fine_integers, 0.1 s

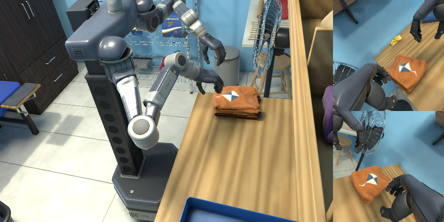R 413 -95 190, 8 12 -99, 91 40 12, 40, tips 15 19 124, 21 75 125, 4 74 125, -12 75 122, -28 77 110. L 412 126 189, 8 -12 -99, -91 40 -12, 40, tips 15 -19 124, 21 -75 125, 4 -74 125, -13 -75 122, -28 -77 109. Base. Camera 512 -1058 922, -23 72 -65, 97 20 -12
41276,-9460,18968,16999,26253,2261,4014,1481,1932,12392,2127,7470,12525,403,7423,12496,-1225,7469,12171,-2793,7664,10971,41203,12650,18936,-16993,26275,-2285,4040,1481,-1904,12401,2113,-7452,12527,408,-7435,12523,-1261,-7484,12162,-2769,-7695,10904,0,0,0

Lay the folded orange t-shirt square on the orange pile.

41132,-10760,20704,17241,26765,1433,4032,1453,1868,12379,2127,7522,12525,396,7457,12471,-1222,7473,12168,-2789,7680,10970,41037,13913,20648,-17213,26837,-1494,4030,1470,-1908,12404,2115,-7474,12532,413,-7453,12530,-1297,-7471,12119,-2760,-7686,10891,-6,-24,-2
